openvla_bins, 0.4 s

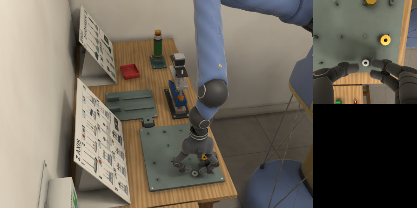R 141 243 1181, 1 77 64, 100 -5 5, 26, tips 0 -25 158, 15 24 160, -15 24 160. Base. Camera 976, 0 -77 -64

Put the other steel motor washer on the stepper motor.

129 139 138 128 128 128 43 128 128 128 128 128 128 128 128 128 128 128 128
